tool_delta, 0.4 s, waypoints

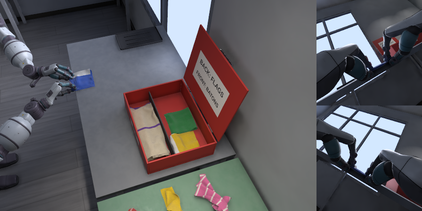R -528 1243 1131, 66 49 57, 37 -87 32, 2, tips 22 44 154, 30 66 156, 6 67 156. L -556 1243 1225, 87 50 -4, -50 87 2, 1, tips 21 -45 154, 30 -67 156, 5 -66 156. Base. Camera 1254, 0 78 63, 100 0 0

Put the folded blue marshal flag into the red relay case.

R500507497502501500498t500515496i499488496m501494497 L499494497498500500499t501488496i499512496m501506497 B500500500
